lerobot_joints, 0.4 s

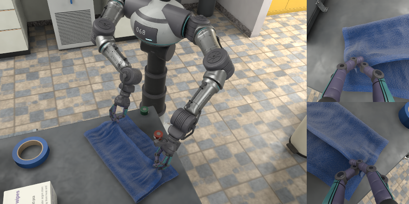R joints 88 -13 72 61 -120 -66 151, 431 94 53, 57 3 -82, 36 -91 22, 0, tips 0 5 92, 8 -9 93, -8 12 96. L joints 98 47 50 63 -67 -25 66, 506 319 54, 61 -10 -79, -45 -86 -23, 0, tips 0 2 96, 8 4 95, -8 -7 96. Torso joints 389. Camera 912 513 792, -61 -34 -71, -54 84 6
{"right_j1.pos": 87.8, "right_j2.pos": -12.8, "right_j3.pos": 71.8, "right_j4.pos": 61.3, "right_j5.pos": -119.6, "right_j6.pos": -65.6, "right_j7.pos": 151.3, "right_grip.pos": 0, "right_thumb_x.pos": 0.0, "right_thumb_y.pos": 5.5, "right_thumb_z.pos": 92.3, "right_index_x.pos": 7.6, "right_index_y.pos": -9.1, "right_index_z.pos": 92.9, "right_middle_x.pos": -7.6, "right_middle_y.pos": 11.9, "right_middle_z.pos": 96.4, "left_j1.pos": 98.3, "left_j2.pos": 46.8, "left_j3.pos": 50.0, "left_j4.pos": 63.2, "left_j5.pos": -66.7, "left_j6.pos": -25.1, "left_j7.pos": 66.3, "left_grip.pos": 0, "left_thumb_x.pos": 0.0, "left_thumb_y.pos": 2.3, "left_thumb_z.pos": 95.5, "left_index_x.pos": 7.6, "left_index_y.pos": 4.4, "left_index_z.pos": 94.6, "left_middle_x.pos": -7.6, "left_middle_y.pos": -7.0, "left_middle_z.pos": 96.2, "t1.pos": 388.9}

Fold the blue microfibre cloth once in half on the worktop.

{"right_j1.pos": 88.9, "right_j2.pos": -15.4, "right_j3.pos": 68.6, "right_j4.pos": 64.8, "right_j5.pos": -119.0, "right_j6.pos": -67.6, "right_j7.pos": 145.2, "right_grip.pos": 0, "right_thumb_x.pos": 0.0, "right_thumb_y.pos": 15.0, "right_thumb_z.pos": 85.1, "right_index_x.pos": 7.6, "right_index_y.pos": -15.6, "right_index_z.pos": 88.6, "right_middle_x.pos": -7.6, "right_middle_y.pos": -0.2, "right_middle_z.pos": 91.8, "left_j1.pos": 98.7, "left_j2.pos": 51.5, "left_j3.pos": 50.0, "left_j4.pos": 68.4, "left_j5.pos": -69.9, "left_j6.pos": -23.7, "left_j7.pos": 53.6, "left_grip.pos": 0, "left_thumb_x.pos": 0.0, "left_thumb_y.pos": -13.9, "left_thumb_z.pos": 84.9, "left_index_x.pos": 7.6, "left_index_y.pos": 13.5, "left_index_z.pos": 89.1, "left_middle_x.pos": -7.6, "left_middle_y.pos": 5.7, "left_middle_z.pos": 90.3, "t1.pos": 388.9}
